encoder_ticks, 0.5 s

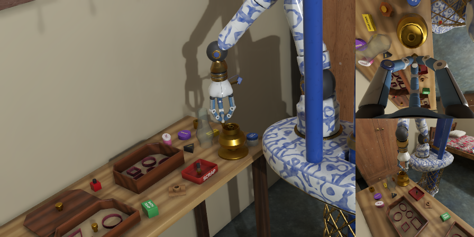R joints 14 16 50 128 -18 42 -102, 351 183 175, 1 2 -100, -87 49 0, 7, tips 0 -12 146, 10 6 146, -10 5 146. Torso joints 521. Base. Camera -974 1149 978, 78 -46 -43, -55 -82 -13
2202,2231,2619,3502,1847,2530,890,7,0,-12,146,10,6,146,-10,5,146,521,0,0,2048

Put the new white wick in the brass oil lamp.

2272,2217,2609,3530,1855,2512,809,0,0,-1,140,-5,-3,137,7,-4,136,521,0,0,2048
